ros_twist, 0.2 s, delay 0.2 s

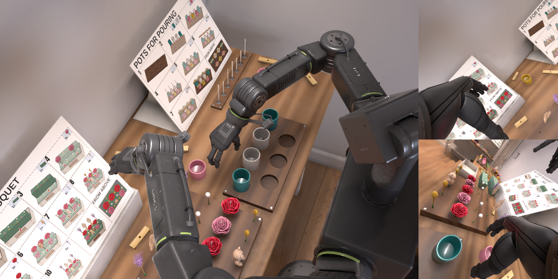R 437 -128 930, 1 -1 -100, 43 90 0, 67, tips 12 -1 104, 20 79 105, 5 79 106, -8 34 54, -18 33 49. L 541 118 1132, 0 0 -100, -99 17 0, 81, tips 13 10 103, 18 -89 104, 3 -90 105, -11 -90 102, -24 -88 86. Base. Camera 148 532 1993, 27 -53 -81, -91 -41 -4

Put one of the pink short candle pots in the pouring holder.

right_twist: {linear: {x: 0.118, y: 0.018, z: -0.149}, angular: {x: 0.04, y: 0.00, z: -0.09}}
right_gripper: {position: 0.068}
right_thumb: {thumb_x: 0.000, thumb_y: 0.000, thumb_z: 0.000}
right_index: {index_x: 0.000, index_y: 0.000, index_z: 0.000}
right_middle: {middle_x: 0.000, middle_y: 0.000, middle_z: 0.000}
right_ring: {ring_x: 0.000, ring_y: -0.005, ring_z: 0.003}
right_little: {little_x: 0.000, little_y: 0.000, little_z: 0.000}
left_twist: {linear: {x: 0.000, y: 0.000, z: 0.000}, angular: {x: 0.00, y: 0.00, z: 0.00}}
left_gripper: {position: 0.081}
left_thumb: {thumb_x: 0.000, thumb_y: 0.000, thumb_z: 0.000}
left_index: {index_x: 0.000, index_y: 0.000, index_z: 0.000}
left_middle: {middle_x: 0.000, middle_y: 0.000, middle_z: 0.000}
left_ring: {ring_x: 0.000, ring_y: 0.000, ring_z: 0.000}
left_little: {little_x: 0.000, little_y: 0.000, little_z: 0.000}
cmd_vel: {linear: {x: 0.000, y: 0.000}, angular: {z: 0.00}}
